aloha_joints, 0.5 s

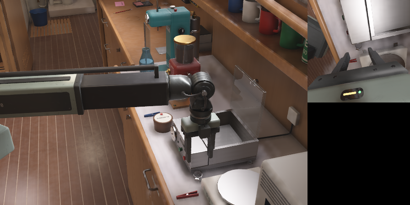R joints 56 220 0 -90 -102, 461 -617 979, 0 0 -100, 71 -70 0, 63. Torso joints 735. Camera -412 -986 1750, 73 45 -52, 51 -86 -3
[0.984, 0.220, -0.001, -1.567, -1.775, 0.57, 0.735]

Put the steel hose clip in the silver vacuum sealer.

[0.984, 0.220, -0.001, -1.567, -1.775, 0.57, 0.677]
